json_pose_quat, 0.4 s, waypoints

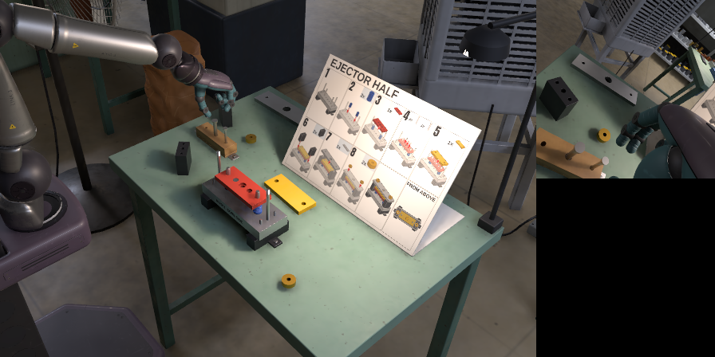R 525 -75 139, 6 -1 -100, 99 -10 6, 34, tips 15 22 124, 24 71 126, 7 71 125, -10 40 66, -21 39 59. Base. Camera -164 -1069 918, 50 58 -64, 76 -65 0
{"arm": {"position": [0.525, -0.075, 0.139], "rotation": [0.025, 0.740, 0.672, 0.017], "gripper": 0.034, "thumb": [0.015, 0.022, 0.124], "index": [0.024, 0.071, 0.126], "middle": [0.007, 0.071, 0.125], "ring": [-0.010, 0.040, 0.066], "little": [-0.021, 0.039, 0.059]}, "base": [0.000, 0.000, 0.000]}

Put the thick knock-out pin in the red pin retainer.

{"arm": {"position": [0.546, -0.035, 0.103], "rotation": [0.019, 0.705, 0.709, 0.020], "index": [0.023, 0.072, 0.125], "middle": [0.006, 0.071, 0.125]}}
